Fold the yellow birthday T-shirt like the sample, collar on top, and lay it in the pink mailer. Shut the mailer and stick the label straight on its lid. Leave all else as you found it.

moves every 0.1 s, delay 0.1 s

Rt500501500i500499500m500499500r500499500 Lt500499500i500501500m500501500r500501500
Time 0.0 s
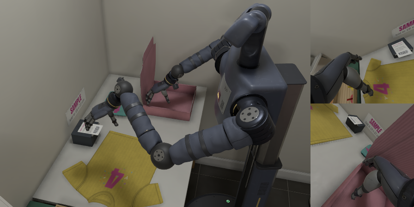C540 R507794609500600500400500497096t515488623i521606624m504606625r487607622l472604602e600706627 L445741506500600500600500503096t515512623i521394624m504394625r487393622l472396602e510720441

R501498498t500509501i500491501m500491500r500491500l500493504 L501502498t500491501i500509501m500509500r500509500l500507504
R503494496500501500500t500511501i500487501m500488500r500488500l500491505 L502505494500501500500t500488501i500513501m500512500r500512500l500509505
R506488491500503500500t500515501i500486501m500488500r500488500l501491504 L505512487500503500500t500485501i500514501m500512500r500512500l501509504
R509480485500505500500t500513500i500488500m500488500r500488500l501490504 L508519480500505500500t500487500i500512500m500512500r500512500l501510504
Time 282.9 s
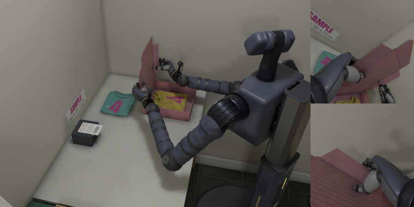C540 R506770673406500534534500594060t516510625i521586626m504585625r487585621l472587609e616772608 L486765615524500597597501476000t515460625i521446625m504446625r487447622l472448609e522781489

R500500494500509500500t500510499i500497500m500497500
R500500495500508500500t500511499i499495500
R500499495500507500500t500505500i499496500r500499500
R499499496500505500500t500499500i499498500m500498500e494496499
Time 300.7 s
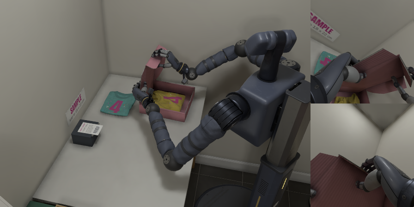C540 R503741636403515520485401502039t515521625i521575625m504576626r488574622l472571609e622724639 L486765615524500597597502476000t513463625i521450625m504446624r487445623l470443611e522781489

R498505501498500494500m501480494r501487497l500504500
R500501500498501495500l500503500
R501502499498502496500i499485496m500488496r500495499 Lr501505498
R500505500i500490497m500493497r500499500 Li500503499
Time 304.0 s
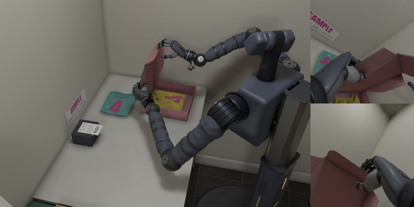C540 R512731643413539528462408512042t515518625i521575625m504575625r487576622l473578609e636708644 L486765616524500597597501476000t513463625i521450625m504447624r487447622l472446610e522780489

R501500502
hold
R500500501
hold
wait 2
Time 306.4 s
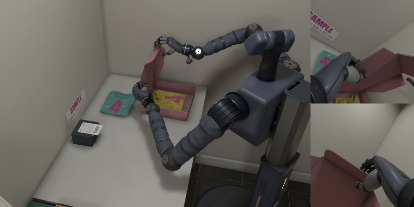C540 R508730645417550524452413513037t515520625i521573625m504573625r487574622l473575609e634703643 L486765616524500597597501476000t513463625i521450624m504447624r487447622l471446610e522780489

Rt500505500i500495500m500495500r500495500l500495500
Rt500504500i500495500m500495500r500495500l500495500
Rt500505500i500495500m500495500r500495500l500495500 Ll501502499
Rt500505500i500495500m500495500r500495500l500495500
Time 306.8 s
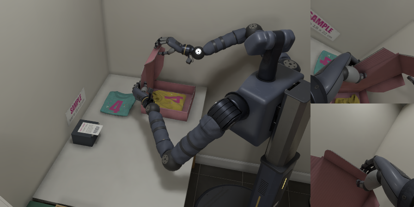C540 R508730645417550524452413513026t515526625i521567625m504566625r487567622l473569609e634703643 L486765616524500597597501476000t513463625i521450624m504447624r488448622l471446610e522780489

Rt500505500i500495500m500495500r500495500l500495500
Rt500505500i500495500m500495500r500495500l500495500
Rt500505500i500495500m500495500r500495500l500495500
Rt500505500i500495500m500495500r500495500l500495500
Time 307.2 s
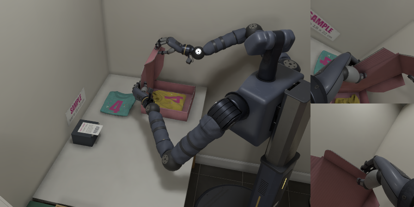C540 R508730645417550524452413513014t515532625i521561625m504560625r487561622l473563609e634703643 L486765616524500597597501476000t513463625i521450624m504447624r488448622l471446610e522780489

Rt500505500i500495500m500499500r500495500l500495500
R500501500t500505500i500499500r500495500l500495500
Rt500505500r500497500l500495500
Rt500505500m500501500r500500499l500496500
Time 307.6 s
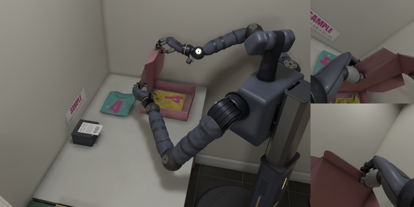C540 R508729645417550524452413513005t515538625i521557626m504558626r487556622l473557609e634703643 L486765616524500597597501476000t513463625i521450624m504447624r488448622l471446610e522780489

Rt500502499i500497499m500498499r500498499
Rt500507497i500494498m500496499
Rt501513494i500491497m500495498r500498500
Rt502517493i499491497m500495498r501498499l500498499
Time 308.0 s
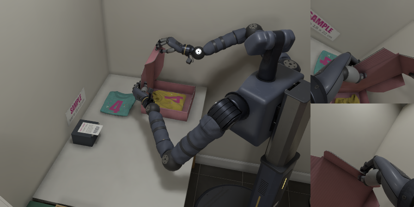C540 R508730645417550524452413513000t515541624i521555625m504556625r487555622l472554610e634703643 L486765616524500597597501476000t513463625i521451624m504447624r488448622l471446610e522780489

Rr501497499
Rt501515494
R500500500i500492497m500497499r500498499
Rl501499500
Rt502515494 Lt499494498i500503499r500501499l501501500
Lt500499500i500499500r500500501l500499500
Lt500501500i500498500m500498500r500498500l500498500
Lt500503500i500497500m500497500r500497500l500498500
Lt500504499i500496500m500495500r500495500l500496500
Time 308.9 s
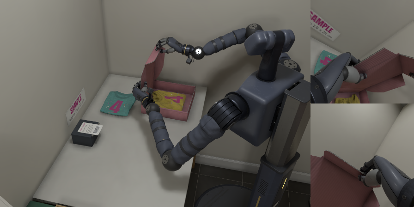C540 R508730645417550524452413513000t515541624i521554625m504555625r487555621l472554609e634703643 L486765616524500597597500476003t513465626i521449624m504446624r488446622l471445610e522780489

Lt500507499i500491500m500492500r500492499l500488500
Lt501508499i500488501m500490501r500492499l500490499
Lt501505500i500490501r500491500l501494499
Lt501502500i500494501r500494500l501496499
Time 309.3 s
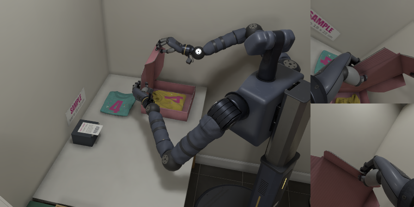C540 R508730645417550524452413513000t515541624i521554625m504555625r487555621l472554609e635703643 L486765616524500597597500476020t514473624i521438625m504436625r488438621l472434610e522780489

Lt501500500i500497500
hold
Li500499500
hold
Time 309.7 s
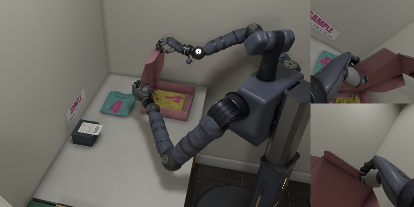C540 R508730645417550524452413513000t515541624i521554625m504555625r487555621l472554609e635703643 L486765616524500597597500476025t515473624i521434625m504434625r488433621l473431609e522780489

hold
L500498498
L499496496
L498492492500501500500
L498488488
L498485486500501500500
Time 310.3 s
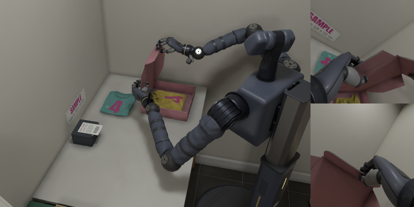C540 R508730645417550524452413513000t515541624i521554625m504555625r487555621l472554609e635703643 L485762613525500597597500475025t515473624i521434625m504434625r488433621l473431609e519778485

L499483485500501500500
L500481485500501500500
L500482485500501500500
L499483487
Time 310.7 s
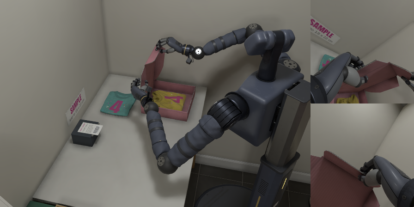C540 R508730645417550524452413513000t515541624i521554625m504555625r487555621l472554609e635703643 L485755607526500597597500474025t515473624i521434625m504434625r488433621l473431609e514774478

L499485490500501500500
L500489493
L500493496500501500500
L500497498
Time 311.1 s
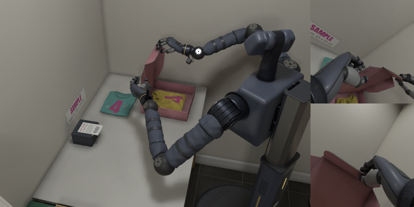C540 R508730645417550524452413513000t515541624i521554625m504555625r487555621l472554609e635703643 L485749603527500596596500473025t515473624i521434625m504434625r488433621l473431609e512770474

hold
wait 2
Lt500494500i500504500m500504500r500505500l500505500
L499500500
Li500505500m500505500l500505500
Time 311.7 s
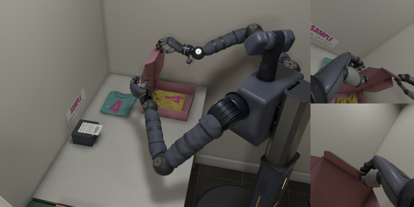C540 R508730645417550524452413513000t515541624i521554625m504555625r487555621l472554609e635703643 L485749602527500596596500473020t515471625i521436625m504436625r488435621l472434609e511770474

Rt502514495l500498499 Lt500495500i500505500m500505500r500505500l500505500
Lt500496500i500505500m500505500l500504500
Lt500495500i500505500m500505500r500505500l500505500
Lt500495500i500505500m500505500r500505500l500505500
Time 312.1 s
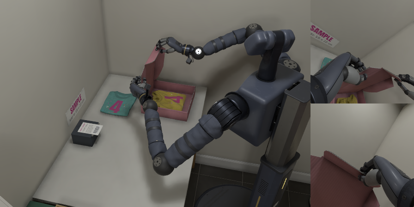C540 R508730645417550524452413513000t515541624i521554625m504555625r487555621l472554609e635703643 L485749602527500596596500473008t515465625i521442625m504442625r488441621l473440609e511770474

Lt500495500i500505500m500505500r500505500l500505500
Lt500495500i500505500m500505500r500501500l500505500
Lt500496498i500501499m500501499r500501500l500505500
Lt501489496i500503498m500501498r500502499
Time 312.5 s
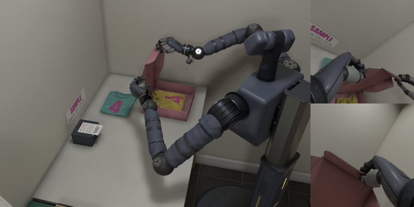C540 R508730645417550524452413513000t515541624i521554625m504555625r487555621l472554609e635703643 L484749602527500596596500473001t515462625i521447626m504446626r487444622l472445609e511770474

Lt502483493i499506497m500503498l501501500
Lt502482493i499507497m500504498r500503499l501501500
hold
Lm501504498l500502499
Li500506498r501503499
hold
Lm500504498
hold
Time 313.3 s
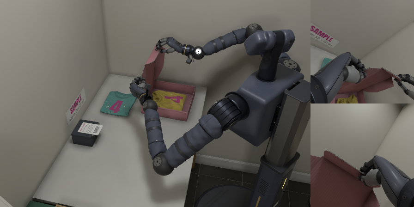C540 R508730645417550524452413513000t515541624i521554625m504555625r487555621l472554609e635703643 L485749602527501596596501473000t515461624i521448625m504446625r488445622l472446609e511769474

hold
L501500500500498499500
L502500500500496499500
L504500500501493500500
L505500500501491500500e520520511
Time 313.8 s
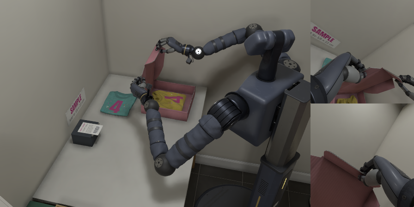C540 R508730645417550524452413513000t515541624i521554625m504555625r487555621l472554609e635703643 L485749602522500598598501478000t515460624i521448625m504446625r488445622l472446609e515774476

L505499500500489499500
L505499500500488499500
L506500500501488500500
Ri499492497m501496498 L506500500501488500500
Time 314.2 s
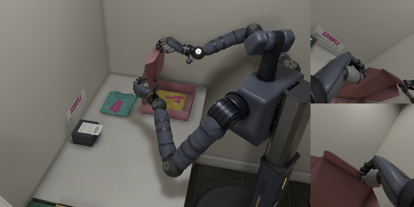C540 R508730645417550524452413513000t515541624i521554625m504555625r487555621l472554609e635703643 L486749602505500600600501495000t515460624i521447625m504446625r488445622l472446609e526783482

L506499501500488499500
L506499501500488499500
L507500502501488499500
L508500502501488499500e528511523
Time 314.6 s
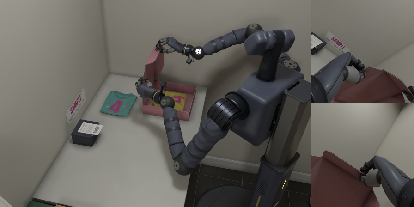C540 R508730645417550524452413513000t515541624i521554625m504555624r487555621l472554609e635703643 L488749602487500599599501513000t515460624i521447625m504446625r488444622l472446609e538790491

L508500502500488499500t502484494r500504498l502503499e522508520
L507499503500489499500e516505519
L507499504501489499500e510502517
Rt502514495m500497499l502498500 L508500504501488500500e506500516
